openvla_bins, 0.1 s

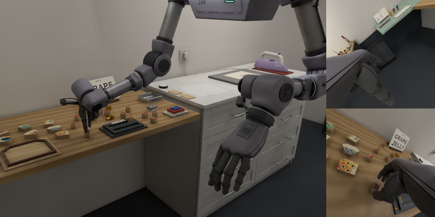R -331 79 1202, -1 94 35, -15 -34 93, 36, tips 15 21 125, 23 73 126, 5 72 125, -11 40 66, -27 38 59. L 164 158 666, -1 94 35, 79 -20 58, 96, tips 15 12 123, 26 -105 124, 5 -106 125, -16 -106 122, -40 -102 103. Base. Camera 544, 1 -94 -35

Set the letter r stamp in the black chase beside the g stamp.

128 133 130 128 128 128 76 128 130 128 128 126 128 128 126 128 128 128 128 128 128 128 128 128 128 128 128 128 255 128 128 128 128 128 128 128 128 128 128 128 128 128 128 128 128 128 128
